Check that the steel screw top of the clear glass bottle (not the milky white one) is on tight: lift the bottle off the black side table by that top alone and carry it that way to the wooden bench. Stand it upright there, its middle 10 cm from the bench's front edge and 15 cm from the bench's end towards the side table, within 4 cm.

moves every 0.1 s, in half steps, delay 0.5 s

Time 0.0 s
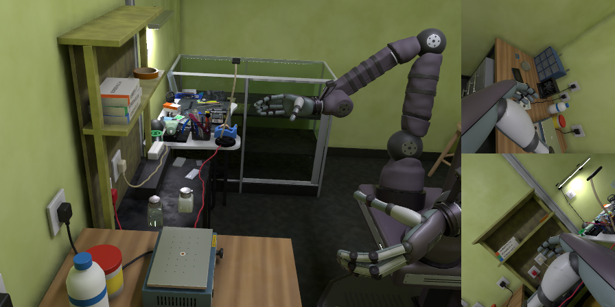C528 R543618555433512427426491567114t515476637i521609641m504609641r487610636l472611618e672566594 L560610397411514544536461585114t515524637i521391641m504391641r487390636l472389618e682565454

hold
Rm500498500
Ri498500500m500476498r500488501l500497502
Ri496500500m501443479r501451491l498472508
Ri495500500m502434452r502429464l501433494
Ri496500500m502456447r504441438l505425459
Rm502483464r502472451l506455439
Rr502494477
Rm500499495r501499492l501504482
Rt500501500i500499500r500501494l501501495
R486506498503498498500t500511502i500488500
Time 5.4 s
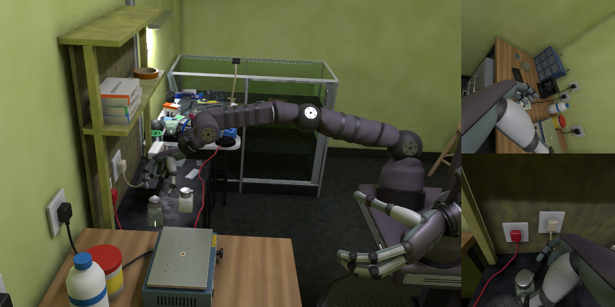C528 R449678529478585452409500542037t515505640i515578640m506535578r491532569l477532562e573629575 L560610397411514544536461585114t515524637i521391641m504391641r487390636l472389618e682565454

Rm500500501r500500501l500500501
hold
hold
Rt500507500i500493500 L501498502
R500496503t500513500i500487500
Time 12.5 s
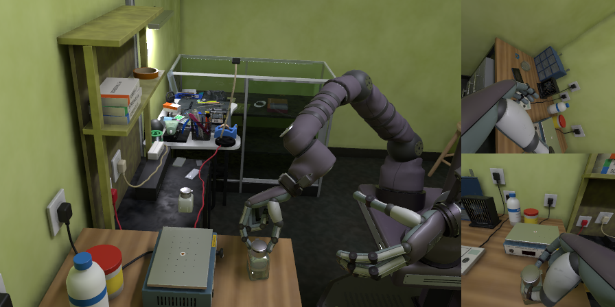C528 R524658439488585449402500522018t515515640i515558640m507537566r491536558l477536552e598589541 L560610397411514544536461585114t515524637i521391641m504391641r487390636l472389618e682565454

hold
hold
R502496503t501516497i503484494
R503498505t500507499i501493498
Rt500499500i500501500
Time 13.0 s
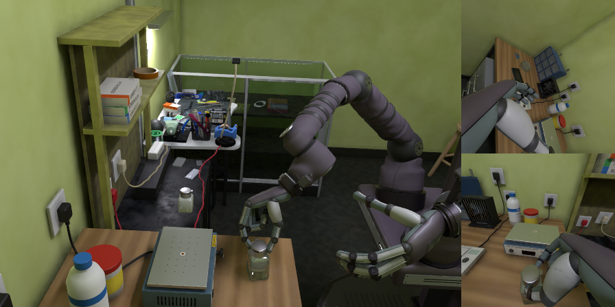C528 R523658439488585449402500522018t515515640i515558640m507537566r491536558l477536552e598590541 L560610397411514544536461585114t515524637i521391641m504391641r487390636l472389618e682565454

R502498506t500497500i499503500
R502498506t501496500i500504500
R503496508t501489500i500517500m500499505r500498504l500498503
R504492512t501480499i500528500m500499507r500497507l500498505
R505486518m500499507r500496508l500498505
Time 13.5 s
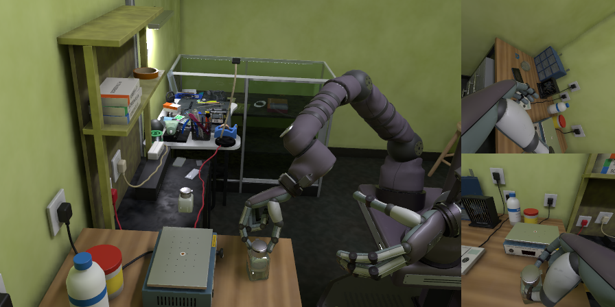C528 R524658439488585449402500522019t515514640i515559640m507537566r491536558l477536552e598589541 L560610397411514544536461585114t515524637i521391641m504391641r487390636l472389618e682565454

R510474532t499493500i500512500m500500507r500499507l500499506
R513462547m500499507r500499505l500498505
R515442563l500498504
R516428572r500499502
R518422571r500500501l500500501
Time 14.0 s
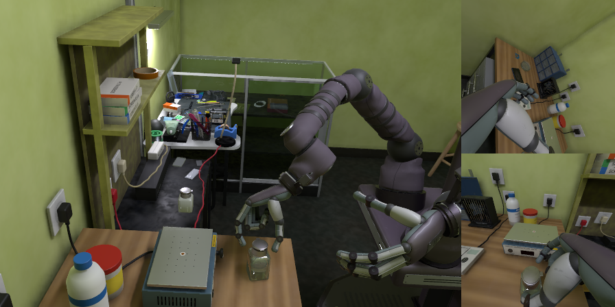C528 R524657441488585449402500522048t516497639i514583640m507536572r491534563l477534556e598589542 L560610397411514544536461585114t515524637i521391641m504391641r487390636l472389618e682565454

R515426563
R513436550
R510450539
R507466524
hold
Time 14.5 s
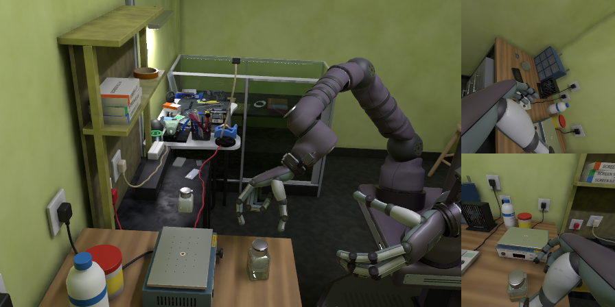C528 R526648451488585449402499522053t514494640i514589640m507535579r491532570l477531562e602583551 L560610397411514544536461585114t515524637i521391641m504391641r487390636l472389618e682565454

hold
R502496503
hold
R502498503
hold
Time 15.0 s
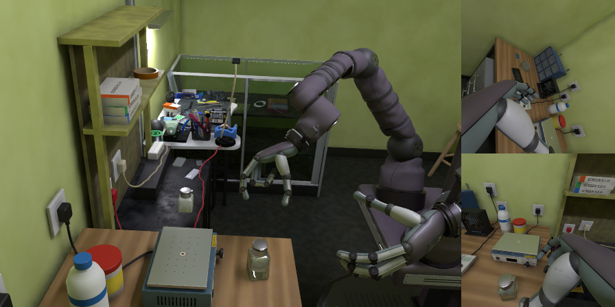C528 R528637460488585449402500522053t514494640i514589640m507535579r491532570l477532562e607577561 L560610397411514544536461585114t515524637i521391641m504391641r487390636l472389618e682565454

hold
hold
hold
hold
hold
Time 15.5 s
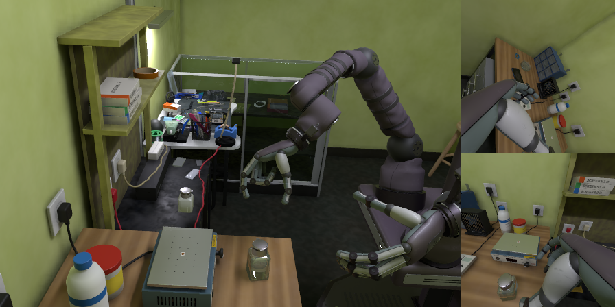C528 R528637460488585449402500522053t514494640i514589640m507535579r491532570l477532562e607577561 L560610397411514544536461585114t515524637i521391641m504391641r487390636l472389618e682565454

hold
hold
hold
hold
hold
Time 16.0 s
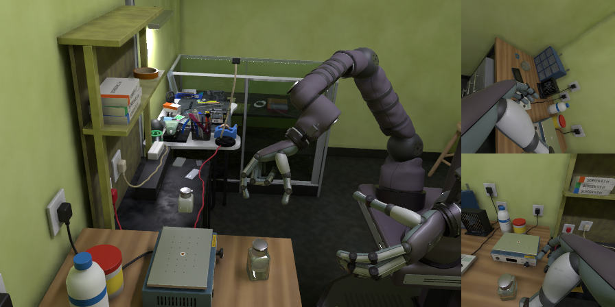C528 R528637460488585449402500522053t514494640i514589640m507535579r491532570l477532562e607577561 L560610397411514544536461585114t515524637i521391641m504391641r487390636l472389618e682565454

done
